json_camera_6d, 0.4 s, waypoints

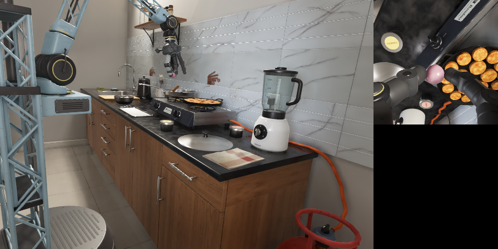R -84 -310 1401, 7 98 21, 40 -21 89, 24, tips 0 -25 176, 30 110 169, 0 22 178, -30 108 169. Base. Camera 1157, 7 -97 -23
{"arm": {"position": [-0.084, -0.310, 1.401], "rotation": [-0.914, -0.025, 0.405, 0.401, -0.215, 0.891], "gripper": 0.024, "thumb": [0.000, -0.025, 0.176], "index": [0.030, 0.110, 0.169], "middle": [0.000, 0.022, 0.178], "ring": [-0.030, 0.108, 0.169]}, "base": [0.000, 0.000, 0.000]}

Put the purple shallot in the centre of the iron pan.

{"arm": {"position": [0.066, -0.279, 1.466], "rotation": [-0.956, 0.009, 0.294, 0.283, -0.238, 0.929], "gripper": 0.009, "thumb": [0.000, -0.021, 0.175], "index": [0.030, 0.116, 0.164], "middle": [0.000, 0.015, 0.177], "ring": [-0.030, 0.108, 0.169]}, "base": [0.000, 0.000, 0.000]}
